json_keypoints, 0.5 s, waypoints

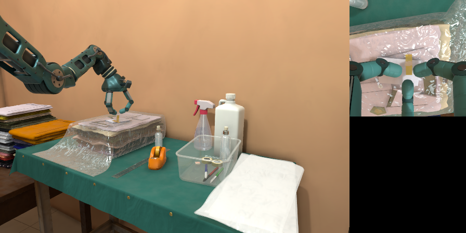R 636 111 148, -1 -6 -100, -79 62 -4, 20, tips 0 -18 136, 16 9 137, -16 9 136. Camera -76 -643 351, 81 54 -21, 55 -83 0
{"arm": {"points": [636.7, 118.6, 267.8, 651.6, 98.6, 148.8, 620.2, 123.1, 147.4], "thumb": [0.0, -18.5, 136.4], "index": [15.7, 9.1, 136.5], "middle": [-15.6, 9.0, 136.3]}}

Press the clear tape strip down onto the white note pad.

{"arm": {"points": [636.9, 124.4, 238.7, 650.7, 98.4, 120.7, 618.5, 122.1, 118.5], "thumb": [0.0, -18.9, 136.1], "index": [15.1, 9.3, 136.2], "middle": [-15.1, 9.3, 135.9]}}
